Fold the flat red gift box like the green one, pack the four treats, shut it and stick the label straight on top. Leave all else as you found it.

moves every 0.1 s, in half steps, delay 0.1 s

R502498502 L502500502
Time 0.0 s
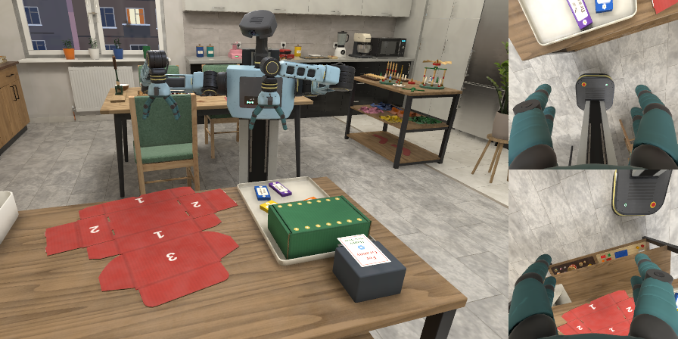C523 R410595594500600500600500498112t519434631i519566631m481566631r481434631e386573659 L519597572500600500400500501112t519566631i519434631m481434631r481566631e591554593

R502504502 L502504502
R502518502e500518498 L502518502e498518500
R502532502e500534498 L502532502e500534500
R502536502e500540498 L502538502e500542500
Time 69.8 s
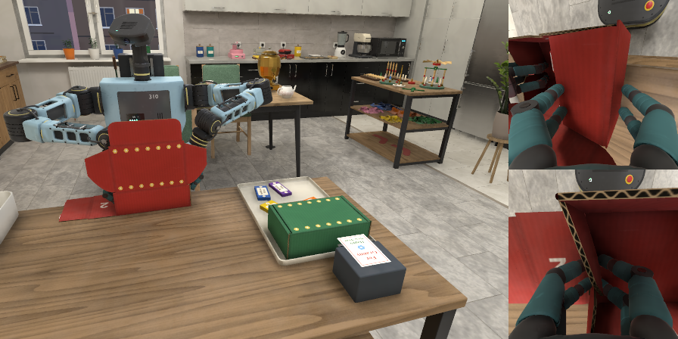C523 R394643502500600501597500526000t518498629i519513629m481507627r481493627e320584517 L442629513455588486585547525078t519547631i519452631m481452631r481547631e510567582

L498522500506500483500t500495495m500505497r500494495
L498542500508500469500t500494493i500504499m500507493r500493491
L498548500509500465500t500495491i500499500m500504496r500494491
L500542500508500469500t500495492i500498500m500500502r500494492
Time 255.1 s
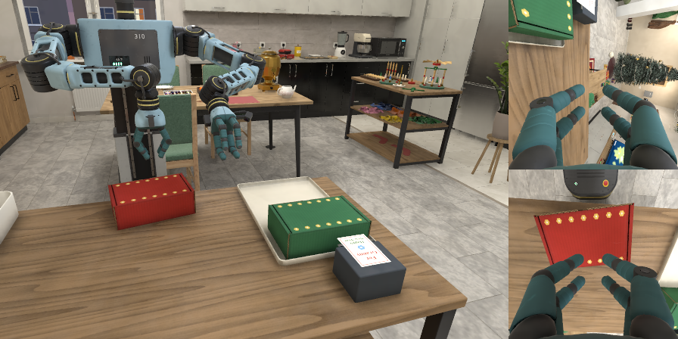C523 R429596490500600500595500533024t519480631i519520631m481520631r481480631e355540504 L488581457526553419516415450023t518520631i519481631m481480631r481520631e503544573

B510533496
B514541495
B516548495
B517554495
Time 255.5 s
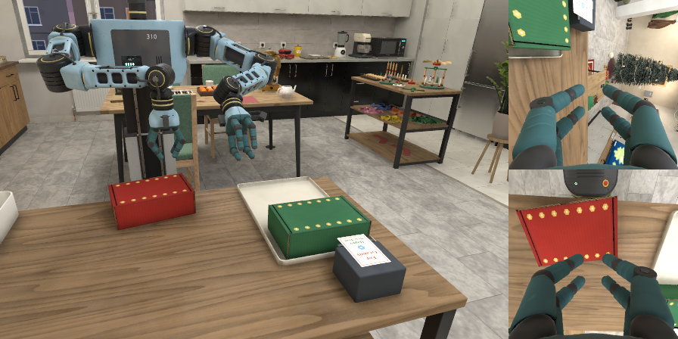C523 R441596490500600500595500532024t519480631i519520631m481520631r481480631e366540504 L500581457525553419516415450023t518520631i519481631m481480631r481520631e515544572

B518557494
B519559493
B519559493
B519558494
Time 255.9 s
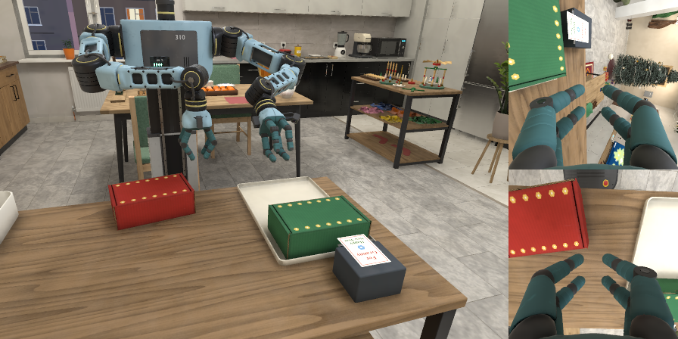C523 R465596490500600500595500530024t519480631i519520631m481520631r481480631e390540505 L523581455524553419515415449023t518520631i519481631m481480631r481520631e540544570

B518555495
B516551495
B514545495
B512537496
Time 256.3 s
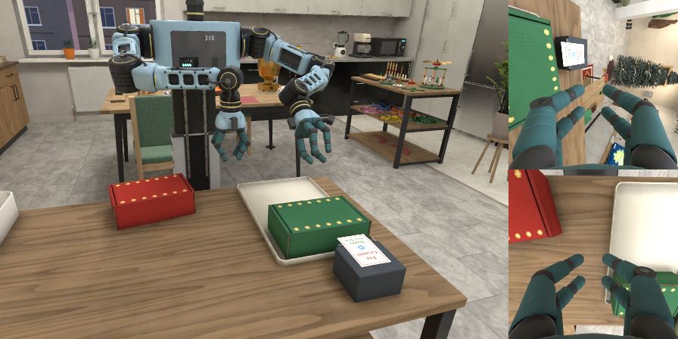C523 R491596489500600500596500528024t519480631i519520631m481520631r481480631e418540506 L549581453522553418514415449023t518520631i519481631m481480631r481520631e569544568

B509528497
B506519498
B503509499
hold
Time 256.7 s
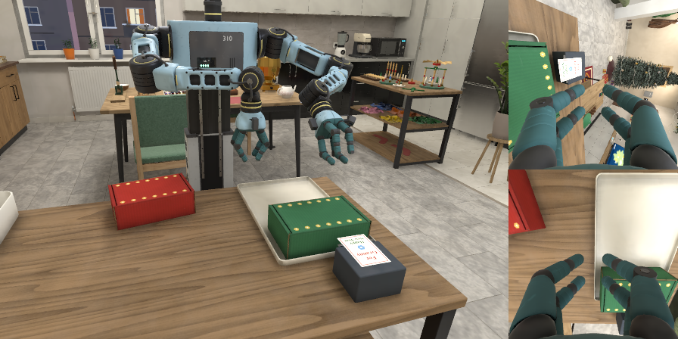C523 R501596488500600500596500527024t519480631i519520631m481520631r481480631e426540506 L559581452521553418514415449023t518520631i519481631m481480631r481520631e578544567

hold
R496500501 B500500500
R502508502e506510501 L502510502e498510498
R504524503e504524501 L504524503e498524498
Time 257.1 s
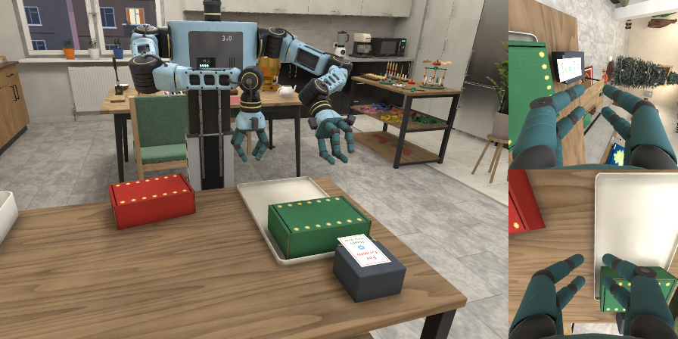C523 R500596488500600500596500527024t519480631i519520631m481520631r481480631e426540506 L558581452522553418513415449023t518520631i519481631m481480631r481520631e578544567

R502540502e502540500 L502540502e498542498
R498554502e502552500 L498552502e496552497
R496560501e502558502 L496562501e496558497
R496560501e502558502 L496560501e496558497
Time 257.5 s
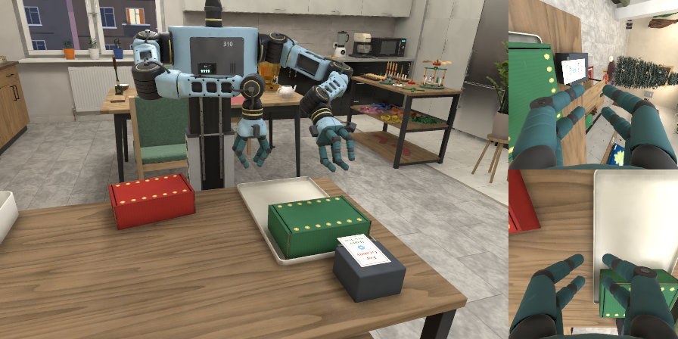C523 R502602488500600500596500527024t519480631i519520631m481520631r481480631e427546506 L559587452522553418514415449023t518520631i519481631m481480631r481520631e578550567

R496554501e502554502 L498554502e496556497
R498550502e502550500 L498548502e496550497
R498546502e502548500 L498546502e499548496
R498548502e502550500 L498546502e499550496
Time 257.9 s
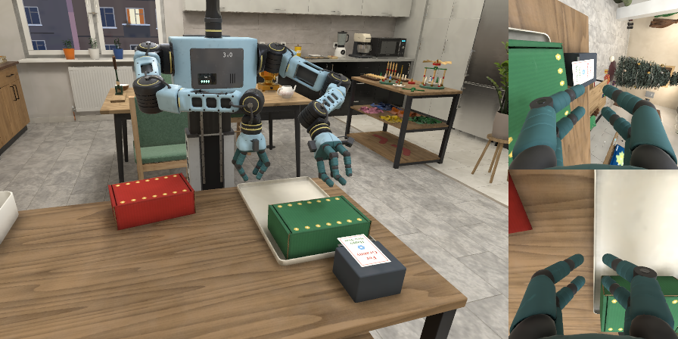C523 R501612488500600500596500527024t519480631i519520631m481520631r481480631e427556506 L559598452522553418514415449023t518520631i519481631m481480631r481520631e578560567

R496550501e502552500 L498548502e498552498
R498550502e502552500 L498550502e498552498
R498546502e502550500 L498546502e498552498
R498536502e502546498 L498536502e500546498
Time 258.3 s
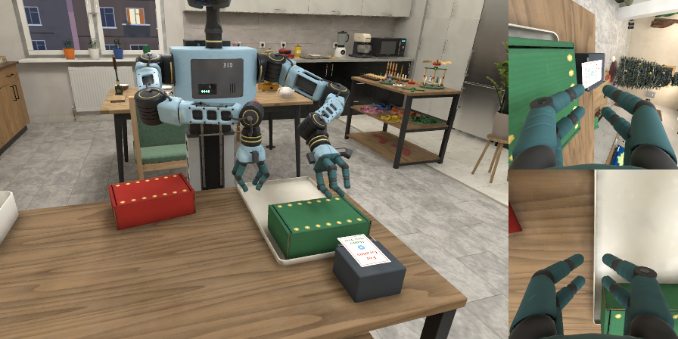C523 R501622488500600500596500527024t519480631i519520631m481520631r481480631e427565506 L559607452522553418514415449023t518520631i519481631m481480631r481520631e578569567

R498522502 L498520502e500530498
R498508502
hold
hold
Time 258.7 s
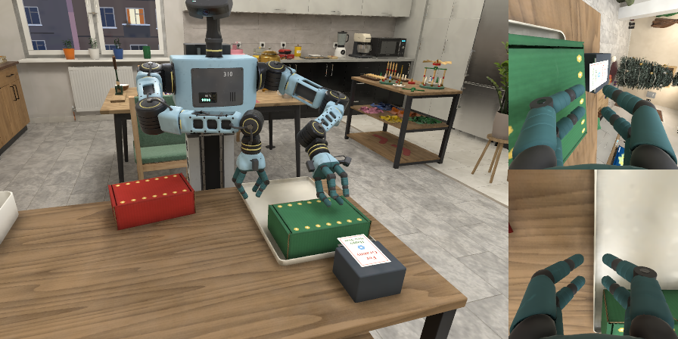C523 R501626488500600500596500527024t519480631i519520631m481520631r481480631e427571506 L559612452522553418514415449023t518520631i519481631m481480631r481520631e578575567

hold
L498500502
hold
R500516500
R502538498
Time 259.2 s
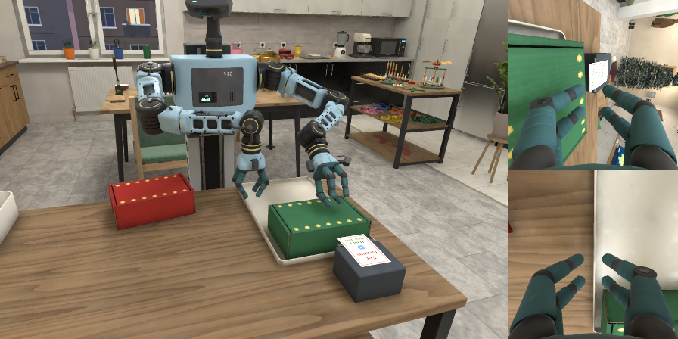C523 R501627488500600500596500527024t519480631i519520631m481520631r481480631e427571506 L559612452522553418514415449023t518520631i519481631m481480631r481520631e578575567

R503554496
R503554496
R500550498498502500500
R498548500
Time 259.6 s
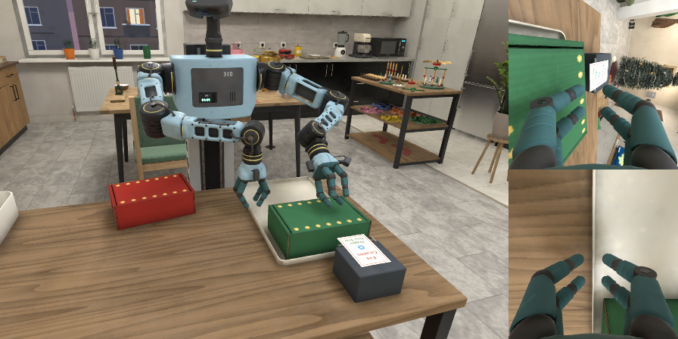C523 R502637487500600500596500527024t519480631i519520631m481520631r481480631e429575507 L559612452522553418514415449023t518520631i519481631m481480631r481520631e578575567

R498536500
hold
hold
hold
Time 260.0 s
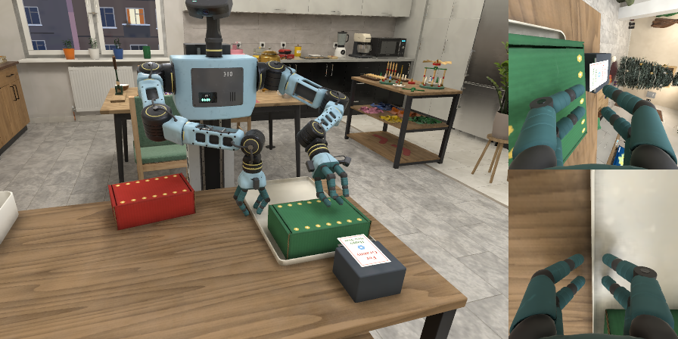C523 R502641487500600500596500526024t519480631i519520631m481520631r481480631e429577508 L559612452522553418514415449023t518520631i519481631m481480631r481520631e578575567

Rt500503500i500497500m500498500r500503500
Rt500506500i500495500m500495500r500506500
Ri500495500
Rt500506500i500495500m500495500r500506500
Rt500506500i500495500m500495500r500506500
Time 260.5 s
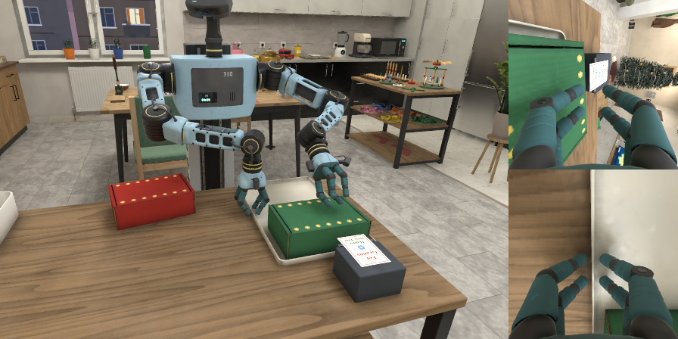C523 R502641487500600500596500526014t519486631i519515631m481516631r481485631e429577508 L559612452522553418514415449023t518520631i519481631m481480631r481520631e578575567

Rt500506500i500495500m500495500r500506500
Rt500506500i500495500m500495500r500506500
Rt500506500i500495500m500495500r500506500
R497500504t500501500i500495500m500495500r500506500
